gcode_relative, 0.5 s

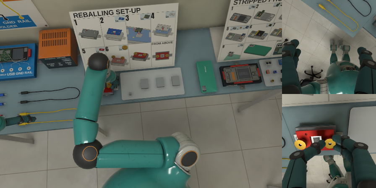R 504 -162 51, 1 0 -100, -50 -87 -1, 14, tips 0 -16 145, 12 15 146, -12 16 146. L 468 194 274, 0 0 -100, 0 -100 0, 126, tips 0 75 145, 12 -74 147, -12 -74 147. Base. Camera 162 -96 987, 23 -16 -96, -58 -81 0

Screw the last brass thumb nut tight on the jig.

T1 G91 G1 X0.9 Y-2.3 Z0.3 A0.4 B0.3 C-59.0 S0.6
T1 M100 (thumb) 0.0 3.3 -2.0
T1 M100 (index) 0.0 -3.1 -1.4
T1 M100 (middle) 0.0 -3.2 -1.3
